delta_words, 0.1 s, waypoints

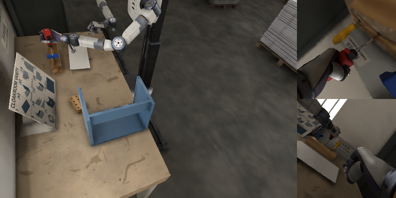R -357 916 1421, -62 71 -34, -62 -71 -34, 0, tips 21 44 80, 17 48 124, 6 44 74, -10 40 66, -22 39 60. L -614 834 1120, -83 4 -56, 55 -6 -83, 0, tips 13 -36 121, 21 -56 123, 4 -47 121, -12 -49 120, -27 -79 109. Base. Camera 1888, 13 76 63, 99 -16 0

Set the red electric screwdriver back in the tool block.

R right 0 tipaway 0t500500500i501500500m500500501r500500500l500500500 L down 15 tipaway 0t502475489i499513495m500500500r500502499l499500500 B500500500
